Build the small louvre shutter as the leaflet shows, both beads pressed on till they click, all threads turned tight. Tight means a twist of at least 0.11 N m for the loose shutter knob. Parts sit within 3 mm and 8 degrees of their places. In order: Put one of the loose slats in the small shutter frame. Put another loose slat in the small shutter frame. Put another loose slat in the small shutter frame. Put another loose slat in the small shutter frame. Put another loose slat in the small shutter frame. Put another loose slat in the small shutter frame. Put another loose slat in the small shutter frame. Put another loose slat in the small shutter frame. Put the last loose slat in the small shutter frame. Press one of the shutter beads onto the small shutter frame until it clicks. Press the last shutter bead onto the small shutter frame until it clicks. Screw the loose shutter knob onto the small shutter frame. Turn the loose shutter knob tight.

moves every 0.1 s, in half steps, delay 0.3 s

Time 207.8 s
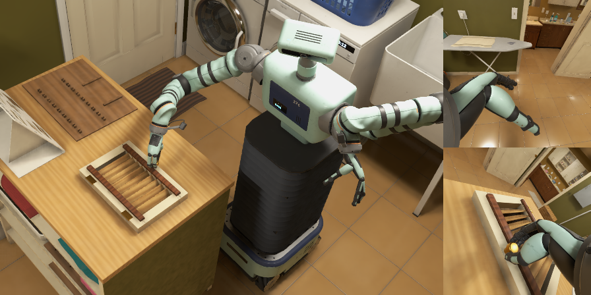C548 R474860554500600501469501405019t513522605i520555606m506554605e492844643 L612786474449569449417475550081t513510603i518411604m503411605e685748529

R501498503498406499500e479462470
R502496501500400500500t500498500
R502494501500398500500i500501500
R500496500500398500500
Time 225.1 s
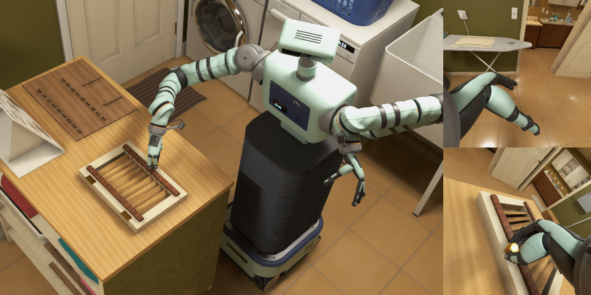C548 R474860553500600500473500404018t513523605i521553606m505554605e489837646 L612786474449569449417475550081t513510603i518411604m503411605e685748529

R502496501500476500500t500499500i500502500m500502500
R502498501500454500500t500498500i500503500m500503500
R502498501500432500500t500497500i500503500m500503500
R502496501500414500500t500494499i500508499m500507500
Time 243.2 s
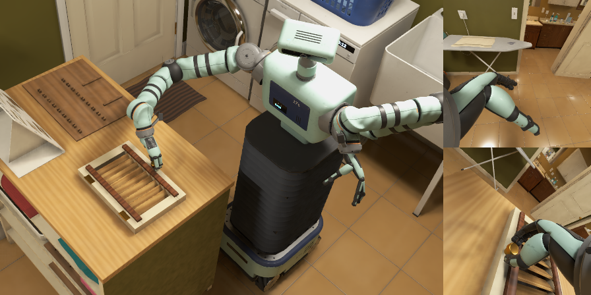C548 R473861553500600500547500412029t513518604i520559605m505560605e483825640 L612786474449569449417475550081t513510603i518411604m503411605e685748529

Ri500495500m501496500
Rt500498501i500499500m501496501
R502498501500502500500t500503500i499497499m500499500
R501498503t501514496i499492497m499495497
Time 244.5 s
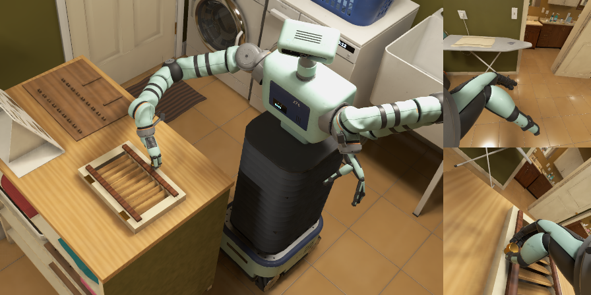C548 R473860553500600500539500408017t512523604i520552606m505553605e484826642 L612786474449569449417475550081t513510603i518411604m503411605e685748529

R499498502497558501500t510525490i497488495m499487494
R501498503497538501500t512525490
R501496503500510500500t515525490m500486494
R501498503503468499500
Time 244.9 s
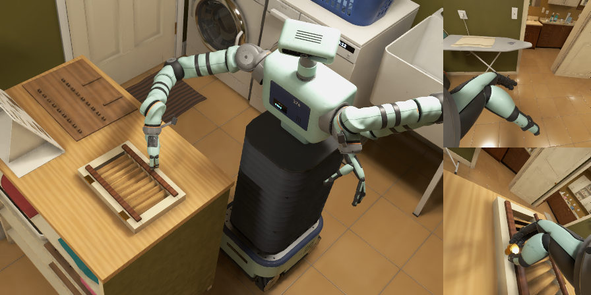C548 R473860553500600500496500400015t506525603i521550605m505554605e485828647 L612786474449569449417475550081t513510603i518411604m503411605e685748529

R501496503500438500500
R502496501498454499500t516525490
R502498501500484500500
hold
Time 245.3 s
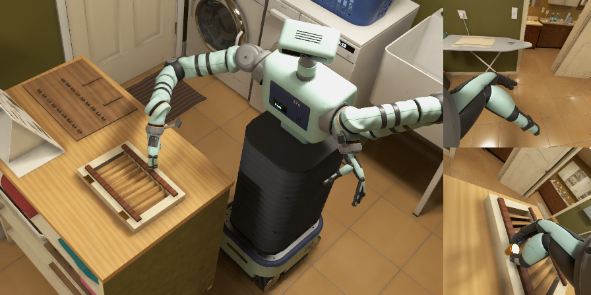C548 R473860553500600500491500400014t505525603i520550605m506554605e485829647 L612786474449569449417475550081t513510603i518411604m503411605e685748529

R504496500500500500500
Ri497486494
hold
Rt509520493i498489496m499491496
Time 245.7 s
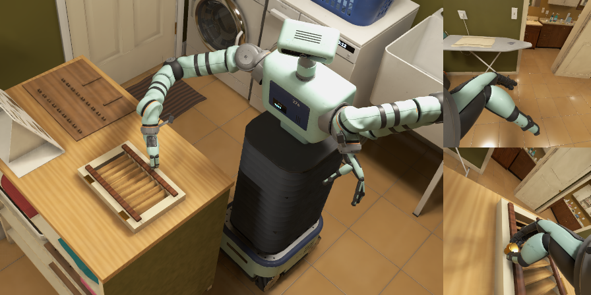C548 R473860553500600500512500401015t510524604i520552605m506553605e484827646 L612786474449569449417475550081t513510603i518411604m503411605e685748529

R502498501500496500500t503507498i499496499m500497499
R502496501500490500500t500499500i500501500m500501500
R502494501500484500500t500499500i500501500
R503492502500482500500t500498500i500502500m500502500
R503476502500486500500t500498500i500502500m500502500
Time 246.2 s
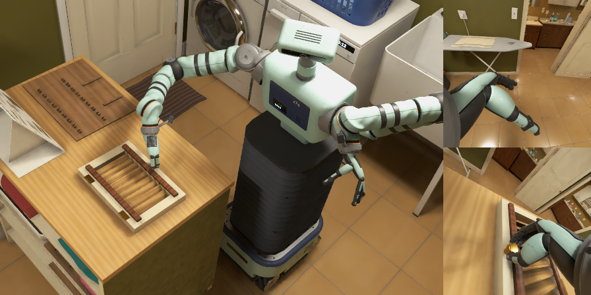C548 R473860553500600500514500401016t511524604i521552605m505553605e484827646 L612786474449569449417475550081t513510603i518411604m503411605e685748529

R504454505500488500500t501495500i500506500m500506500
R515436517499482502500t501491500i500511500m500511500
R531426529500476500500t502487500i499515500m500515500
R546432544501474498500t501484500i499517500m500517500
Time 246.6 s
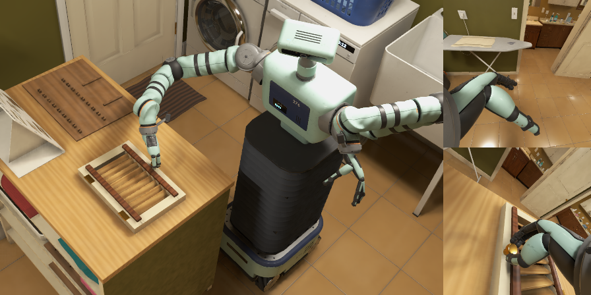C548 R473858553500600500525500403021t510521604i521555605m506556605e484825644 L612786474449569449417475550081t513510603i518411604m503411605e685748529

R557442556500472500500t501482500i500518500m500518500
R561448561500472500500t501482499i500516500m500518500
R559452557501474498500t501486499i500511500m500514500
R547462545501478498500i500508499
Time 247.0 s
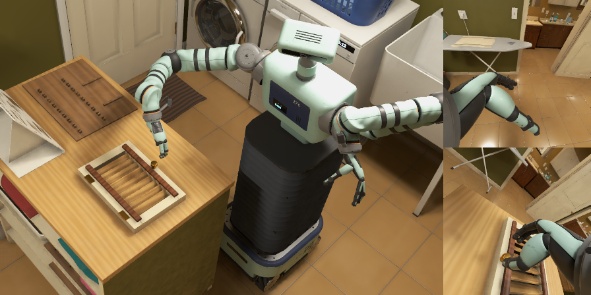C548 R479844559500600500540500409048t512509604i520570606m506571605e482818648 L612786474449569449417475550081t513510603i518411604m503411605e685748529

R533472531501484498500
R515484517
hold
hold
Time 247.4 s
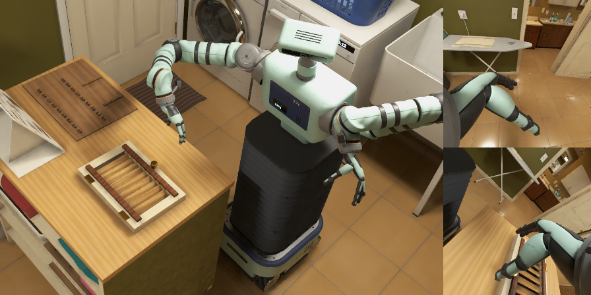C548 R491835570499600499557500418081t513490603i520586605m506589606e482812657 L612786474449569449417475550081t513510603i518411604m503411605e685748529

R502498501
hold
hold
hold
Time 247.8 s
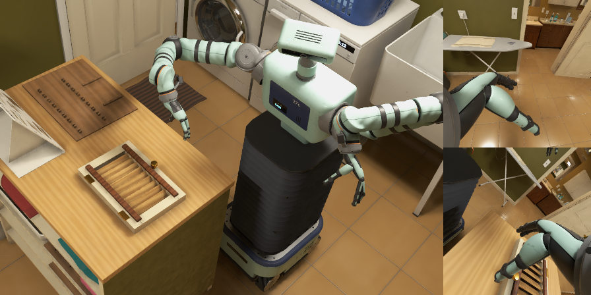C548 R493833572500600499560500420081t513490603i520589604m506590605e483811658 L612786474449569449417475550081t513510603i518411604m503411605e685748529

hold
hold
hold
hold
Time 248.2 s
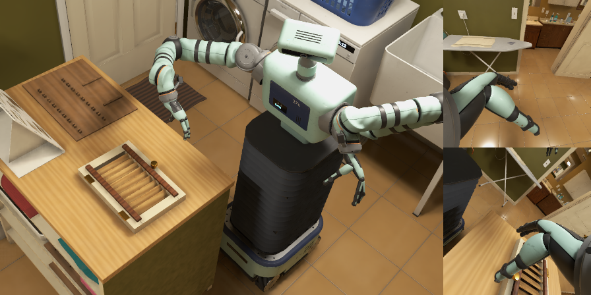C548 R493833572500600499560500420081t513490603i520589604m506590605e483811658 L612786474449569449417475550081t513510603i518411604m503411605e685748529

hold
hold
hold
hold
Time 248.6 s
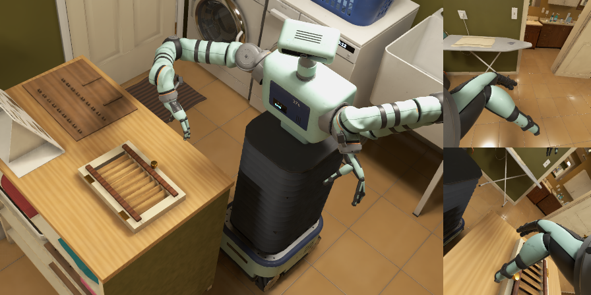C548 R493833572500600499560500420081t513490603i520589604m506590605e483811658 L612786474449569449417475550081t513510603i518411604m503411605e685748529

done
